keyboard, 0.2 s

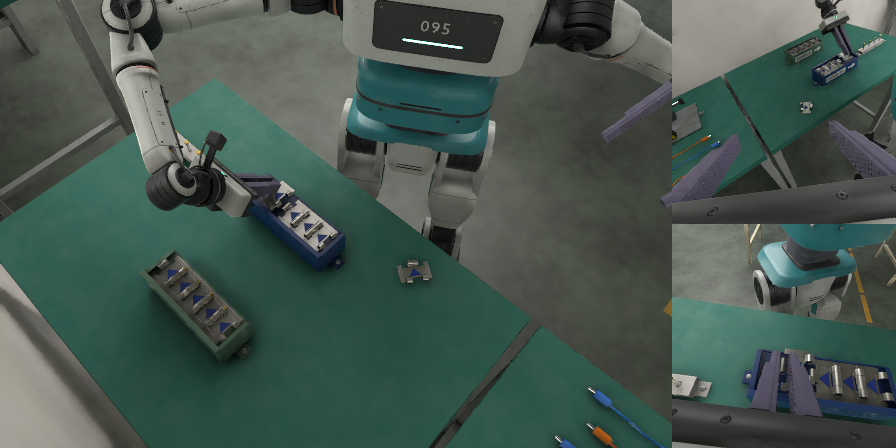R -138 851 605, 48 71 52, 73 0 -69, 12. L 460 638 488, -73 61 -30, -34 6 94, 128. Base. Camera 1790, -1 86 52, 100 1 0

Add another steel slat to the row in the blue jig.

R> f7 s2 x12
